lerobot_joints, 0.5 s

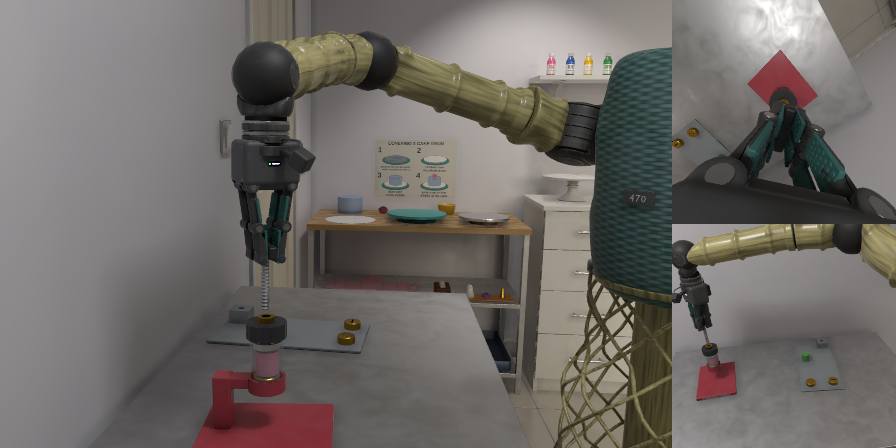R joints 109 24 64 68 112 81 -45, 931 -132 279, 1 -2 -100, 99 -10 1, 13. Torso joints 662. Camera 1332 584 448, -58 -80 -16, -81 59 1
{"j1.pos": 109.1, "j2.pos": 23.7, "j3.pos": 64.1, "j4.pos": 68.5, "j5.pos": 112.1, "j6.pos": 80.8, "j7.pos": -45.0, "grip.pos": 11, "t1.pos": 662.3}

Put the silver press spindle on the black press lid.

{"j1.pos": 108.5, "j2.pos": 23.8, "j3.pos": 64.1, "j4.pos": 68.5, "j5.pos": 112.4, "j6.pos": 80.7, "j7.pos": -45.1, "grip.pos": 7, "t1.pos": 662.3}
